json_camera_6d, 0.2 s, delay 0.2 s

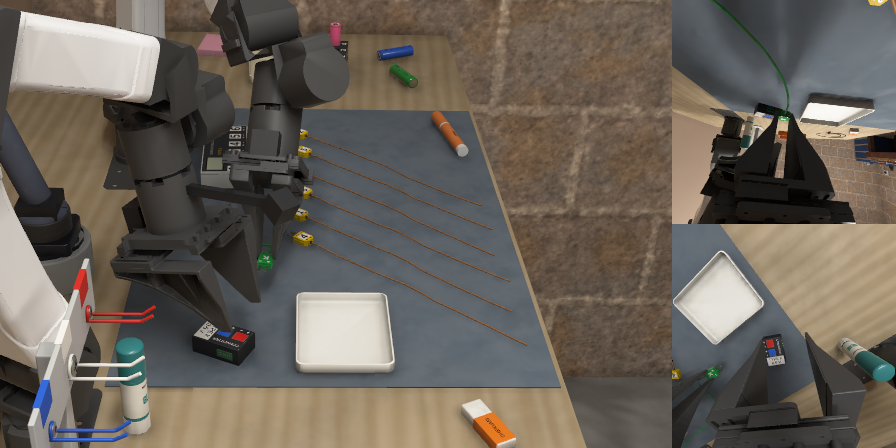R -93 79 965, 20 90 39, -41 44 -80, 53. L -76 27 1110, -10 98 -14, 99 9 -10, 15. Camera 656, 3 -86 -52
{"right": {"position": [-0.093, 0.079, 0.965], "rotation": [0.890, 0.001, -0.457, -0.411, 0.439, -0.799], "gripper": 0.053}, "left": {"position": [-0.076, 0.027, 1.110], "rotation": [0.089, 0.149, 0.985, 0.991, 0.089, -0.103], "gripper": 0.015}}

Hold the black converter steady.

{"right": {"position": [-0.125, 0.074, 1.008], "rotation": [0.837, -0.145, -0.527, -0.420, 0.447, -0.790], "gripper": 0.053}, "left": {"position": [-0.071, 0.025, 1.113], "rotation": [0.096, 0.151, 0.984, 0.989, 0.093, -0.111], "gripper": 0.005}}
